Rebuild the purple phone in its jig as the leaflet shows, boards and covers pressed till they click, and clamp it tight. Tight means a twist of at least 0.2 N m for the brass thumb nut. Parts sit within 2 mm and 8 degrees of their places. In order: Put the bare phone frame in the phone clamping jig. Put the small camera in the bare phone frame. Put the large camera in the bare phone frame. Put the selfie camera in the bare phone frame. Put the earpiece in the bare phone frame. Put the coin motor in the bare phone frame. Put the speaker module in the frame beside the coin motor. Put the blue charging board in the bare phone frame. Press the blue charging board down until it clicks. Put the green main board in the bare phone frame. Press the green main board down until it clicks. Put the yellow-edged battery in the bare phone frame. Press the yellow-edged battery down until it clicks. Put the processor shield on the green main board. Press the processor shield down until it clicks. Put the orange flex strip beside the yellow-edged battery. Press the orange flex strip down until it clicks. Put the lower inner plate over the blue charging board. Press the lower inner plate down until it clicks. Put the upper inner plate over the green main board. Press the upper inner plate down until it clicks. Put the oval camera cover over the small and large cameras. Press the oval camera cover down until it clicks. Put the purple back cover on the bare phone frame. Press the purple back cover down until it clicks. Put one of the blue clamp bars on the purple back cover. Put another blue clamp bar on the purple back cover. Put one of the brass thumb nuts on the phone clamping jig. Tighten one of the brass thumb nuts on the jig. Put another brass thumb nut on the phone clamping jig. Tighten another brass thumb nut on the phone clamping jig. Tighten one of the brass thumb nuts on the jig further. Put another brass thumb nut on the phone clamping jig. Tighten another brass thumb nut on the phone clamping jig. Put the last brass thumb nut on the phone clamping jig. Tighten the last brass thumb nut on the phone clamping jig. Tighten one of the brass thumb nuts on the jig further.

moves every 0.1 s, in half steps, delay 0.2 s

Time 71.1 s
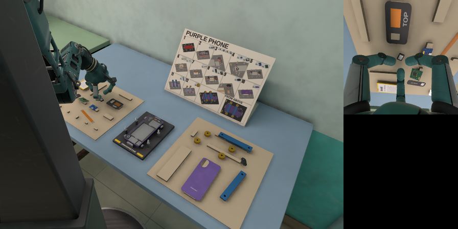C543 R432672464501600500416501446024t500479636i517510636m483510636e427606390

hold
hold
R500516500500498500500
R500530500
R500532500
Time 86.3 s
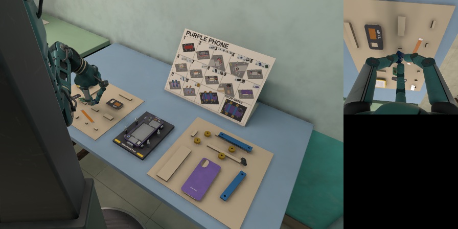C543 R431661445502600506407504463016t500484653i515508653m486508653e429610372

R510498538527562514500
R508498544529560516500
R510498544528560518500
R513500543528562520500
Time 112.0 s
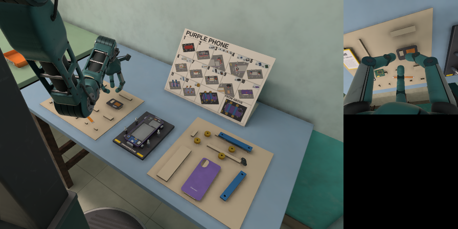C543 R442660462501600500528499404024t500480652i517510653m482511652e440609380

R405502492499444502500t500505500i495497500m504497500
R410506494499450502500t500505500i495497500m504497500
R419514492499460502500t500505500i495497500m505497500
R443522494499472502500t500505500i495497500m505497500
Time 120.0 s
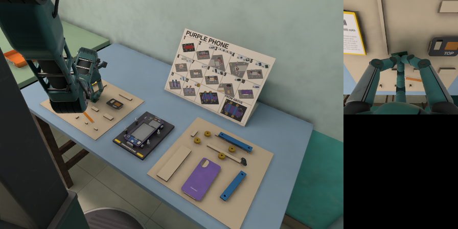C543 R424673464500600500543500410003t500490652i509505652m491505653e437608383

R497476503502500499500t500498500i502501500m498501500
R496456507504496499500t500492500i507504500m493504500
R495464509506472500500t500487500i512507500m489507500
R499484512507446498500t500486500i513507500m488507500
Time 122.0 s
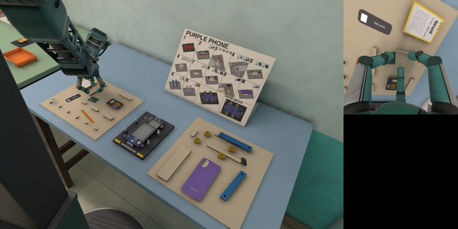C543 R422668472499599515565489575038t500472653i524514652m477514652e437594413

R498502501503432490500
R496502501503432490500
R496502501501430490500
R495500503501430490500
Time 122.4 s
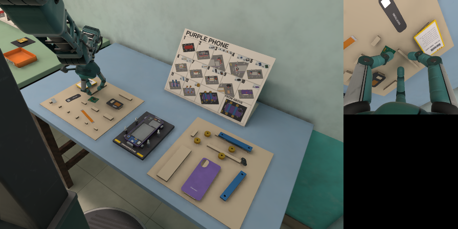C543 R422669473498599516519485597038t500472653i524514652m477514652e433589418

R496500501503430490500
R496498499503430490500
R497498497501430490500
R497498495499432489500
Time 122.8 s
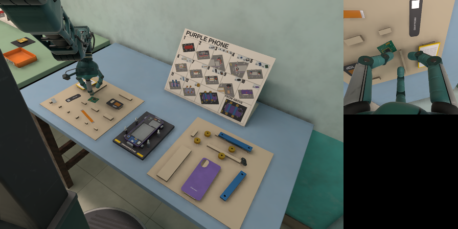C543 R421669473497599516462484591038t500473653i524514652m477514652e428588418

R497498489496432491500
R500496485496430491500
R500496485496430491500
R500496484494430490500
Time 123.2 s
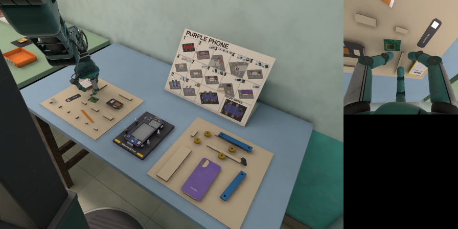C543 R420668471496599512426489566038t500473653i524514652m477514652e425592414

R499496487496430491500
R501496490498430493500
R501498490498430493500
R503498490498430493500
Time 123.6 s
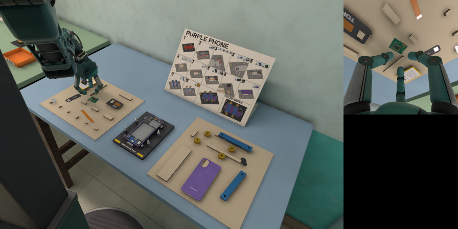C543 R421667468497600507401496515038t500473653i524514652m477514652e425597405

R503498490497430495500
R503498490497430495500
R501498490497430495500
R501500490497430495500
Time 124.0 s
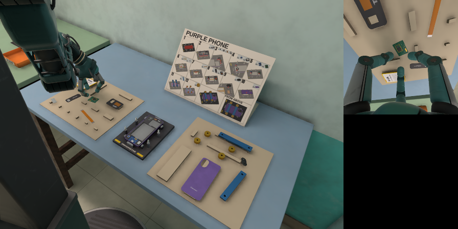C543 R421667466498600504404499470038t500473653i524514652m477514652e427602396

R502500492497430497500
R502500492497432497500
R502500492498438499500
R502502492498446499500
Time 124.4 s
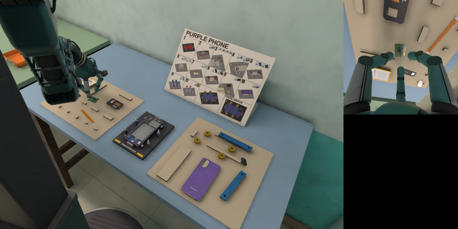C543 R422666464500600501431501428038t500472653i524514652m477514652e430606388

R502502494500458500500
R501500498500472500500
R501500498500486500500
hold
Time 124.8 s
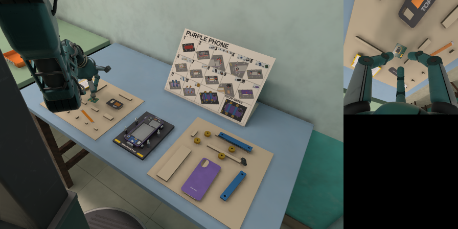C543 R422667463500600500458500409038t500472653i524514652m477514652e432608384

hold
R502526501
R504550499
R502548499
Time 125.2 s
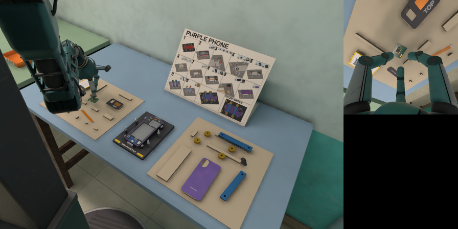C543 R422668463500600500459500409038t500472653i524514652m477514652e432608384

R500530500500500500500
R500516500
R500510500
hold
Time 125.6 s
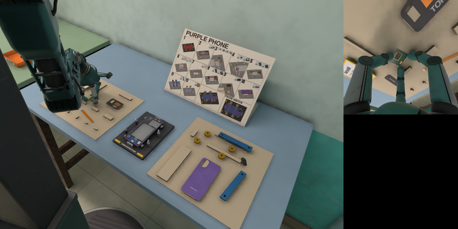C543 R422675463500600500459500409037t500473652i524514652m477513652e432607384

hold
Rt500502500i498499500m502499500
Rt500505500i497498500m504498500
hold
Rt500505500i497498500m503498500
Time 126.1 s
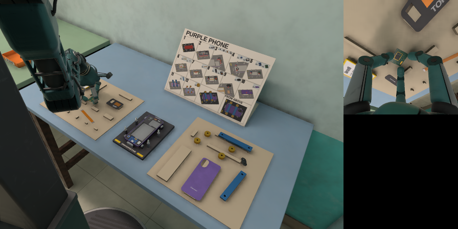C543 R422675463500600500459500409036t500474652i523513652m477513652e432607385

Rt500504500i497498500m503498500
hold
Ri497498500m503498500
Rt500499500
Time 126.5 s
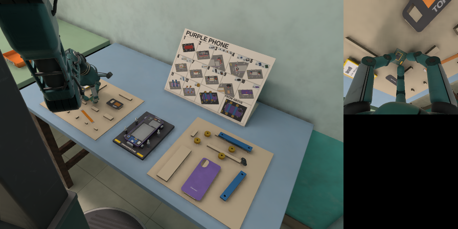C543 R422675464500600501459501409028t500479652i520512652m481511652e432607385

Rt500502499i498499499m502499499
Rt500505498i495497498m505497498
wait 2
R501484496498502499500
R502458494498508499500
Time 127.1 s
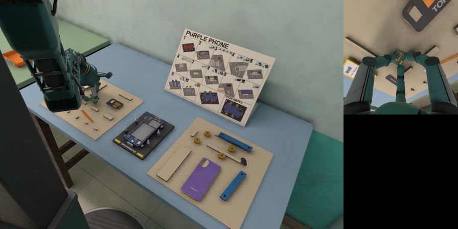C543 R422675464500600501459501409027t500479652i520511652m481511652e432607385

R505440497500532500500
R510442493500556500500
R517452490500570500500
R522462488500572500500
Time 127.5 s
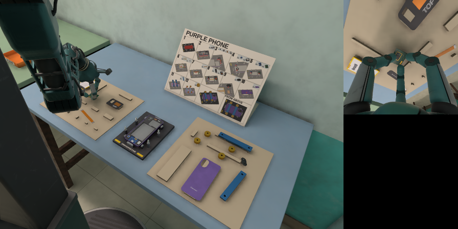C543 R423667463500600500445500416026t500480652i519511652m482511652e432607385

R527474491501572502500
R528482497505572504500
R524490509511570505500
R523494521516568509500
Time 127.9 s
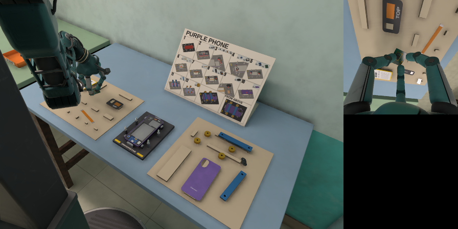C543 R428659461499600502411500454026t500480652i519511652m482511652e431606389

R520498531521566512500
R519500536525564515500
R520500541527564516500
R524500540524564517500
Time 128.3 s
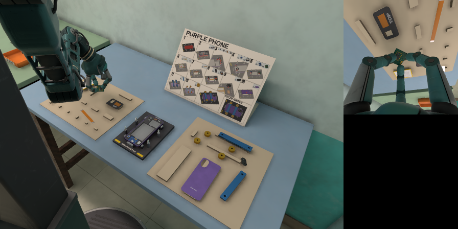C543 R432658466496598517400495502026t500480652i519511652m482511652e432605393

R527500537521564521500
R529500531521564522500
R533502524517564521500
R536502519514566523500
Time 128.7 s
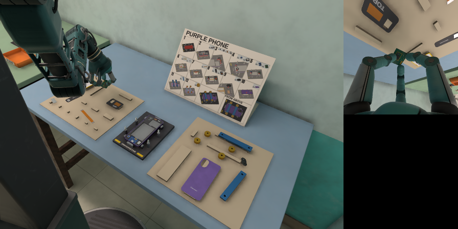C543 R437658475495593536413478544026t500480652i519511652m482511652e434603397

R540502513512566524500
R542504506509566526500
R544504500507566527500
R545504496507566527500
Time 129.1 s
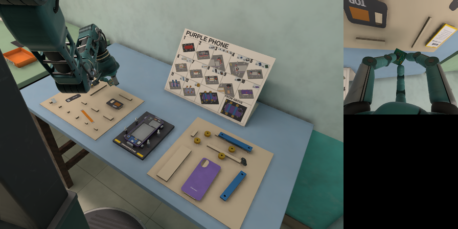C543 R445659479499588547448460575026t500480652i519511652m482511652e438602399

R546502490505566526500
R546502486505566526500
R546500484505566526500
R547500482505566526500
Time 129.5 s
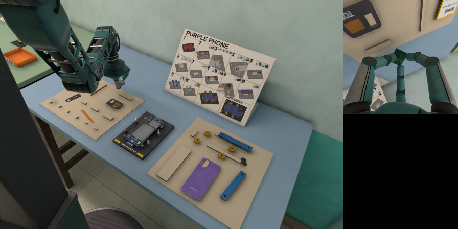C543 R455659477506587549497451587026t500480652i519511652m482511652e444602399

R545498479506566524500
R544496477506564524500
R543496473508564525500
R542496470507566527500
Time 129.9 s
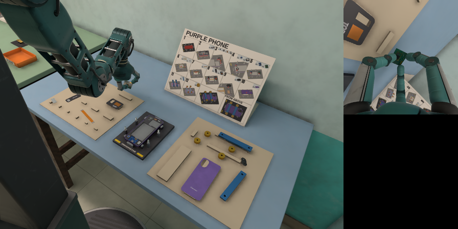C543 R464659474513587548546452574026t500480652i519511652m482511652e448603395

R539496465505566526500
R536494462503566526500
R529496456499566527500
R524496451497566526500
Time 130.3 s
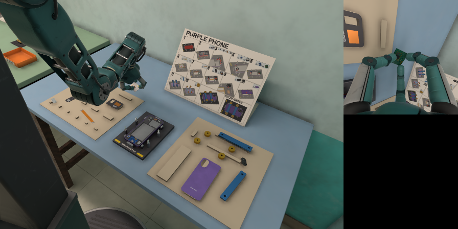C543 R473658467519588543583462541026t500480652i519511652m482511652e451606388

R520498450497566526500
R513500446494566527500
R509500440490564528500
R503500438486564527500
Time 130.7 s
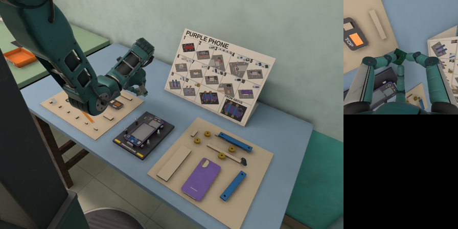C543 R478658456519593532598481497026t500479652i519511652m482511652e450608380

R498502439484564527500
R494502438483564524500
R495502443483564522500
R498502448486566519500
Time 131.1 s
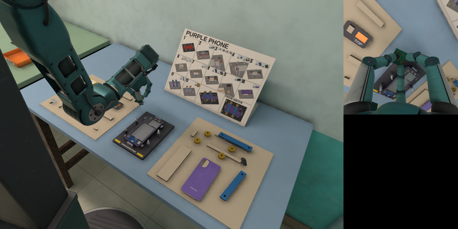C543 R479658443511598515588497453026t500479652i519511652m482511652e448609373

R506502456489568516500
R512502464491570510500
R520500472495570505500
R527500477497572503500
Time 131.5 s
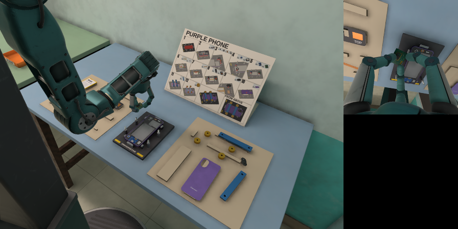C543 R479658432502600502556501417026t500479652i519511652m482511652e444610367

R531500480499572502500
R533502480500570500500
R535506479501570498500
R537508479499570498500
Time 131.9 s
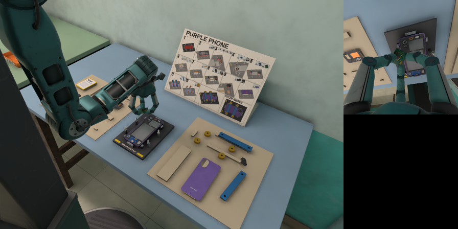C543 R485658427499600500507500400026t500479652i519511652m482511652e440611363

R533514480499564498500
R527522485500556500500
R515524490500542500500
R507520496501528498500
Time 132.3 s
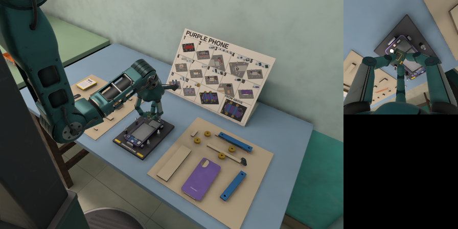C543 R492662423499600500455500411026t500479652i519511652m482511652e438611361

R502514499499514498500
hold
R500500500500502500500
hold
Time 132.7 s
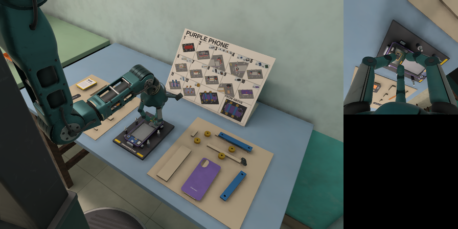C543 R494665422500600500444500417026t500479652i519511652m482511652e438611361

hold
R498514499502502501500
R498526499501504502500
R499522498
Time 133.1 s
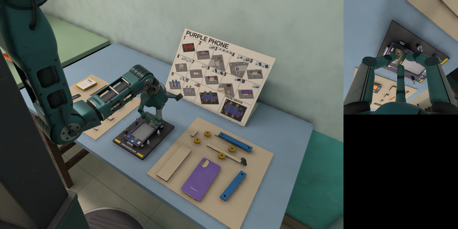C543 R494665422500600500443500418026t500479652i519511652m482511652e437611360

R500510500
Rt500502499i497498499m503498499
Rt500498500i501500500m499500500
Rt500496500i502501500m497502500
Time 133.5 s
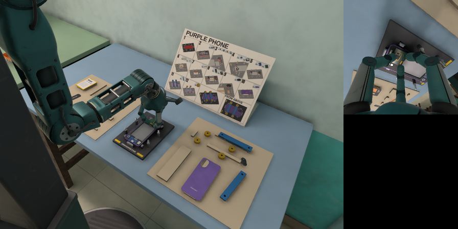C543 R493669422499600501442500419026t500479652i519511652m482511652e437611360

Rt500495500m496502500
Rt500496501i502501501
hold
hold
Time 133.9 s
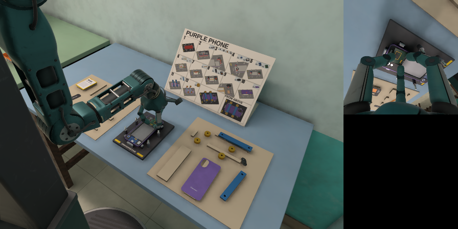C543 R493669422499600501442500419032t500475652i521512652m479512652e437611360

R500496500t500501500
R500492500t500504500i497498500m502499500
Rt500509499i492495499m507496500
R501498502500498500500t500512500i489494500m510494500
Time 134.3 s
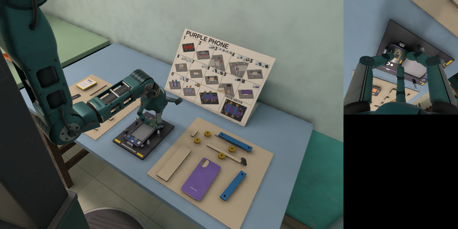C543 R493668422499600501442500419034t500475653i522513653m478513652e437611360

R503500503500496500500t500506500i495497500m510494500
R505500504500496500500t500505500i495497500m505497500
R503500503500496500500t500502499i497498499m502499499
R503500505501496498500t500506498i493496497m504497497
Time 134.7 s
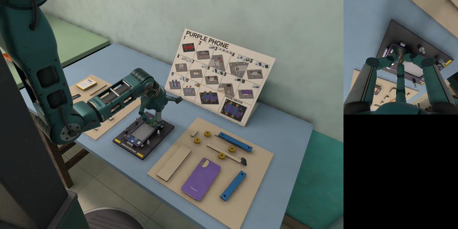C543 R494668423499600501443500418013t500485653i513508653m487507653e438611361

R503500505499496498500t500501499i498499499m502499499
R503500505498496499500t500503499i496497498m505497498
R503500503500496500500
R503502503500496500500
